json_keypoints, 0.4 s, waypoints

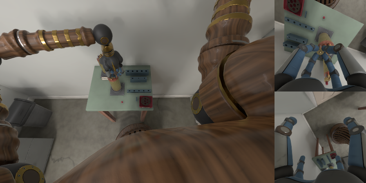R 108 -751 427, 0 0 -100, 0 100 0, 195, tips 0 -110 179, 109 0 179, 0 109 179, -109 0 179. L 532 -42 245, 0 0 -100, -70 72 0, 20, tips 0 20 178, 20 0 179, 0 -20 179, -20 0 179. Base. Camera 93 -26 828, 40 -16 -90, -37 -93 0
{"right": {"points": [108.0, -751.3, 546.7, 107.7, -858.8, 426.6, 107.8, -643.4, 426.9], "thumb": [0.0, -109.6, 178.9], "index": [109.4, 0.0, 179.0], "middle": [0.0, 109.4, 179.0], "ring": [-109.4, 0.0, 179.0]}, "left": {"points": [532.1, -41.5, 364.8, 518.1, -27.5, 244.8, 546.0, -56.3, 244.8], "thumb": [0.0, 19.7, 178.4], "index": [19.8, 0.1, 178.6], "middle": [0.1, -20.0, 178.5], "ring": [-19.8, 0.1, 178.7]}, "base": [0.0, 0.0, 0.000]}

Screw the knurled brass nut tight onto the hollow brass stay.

{"right": {"points": [108.1, -751.5, 547.1, 108.0, -858.9, 426.9, 108.1, -643.5, 427.4]}, "left": {"points": [532.7, -42.0, 365.4, 528.6, -30.2, 245.4, 535.8, -54.2, 245.4], "thumb": [0.0, 12.8, 175.0], "index": [8.7, 1.7, 172.7], "middle": [0.9, -10.7, 174.1], "ring": [-8.7, 0.0, 173.3]}, "base": [0.0, 0.1, 0.000]}
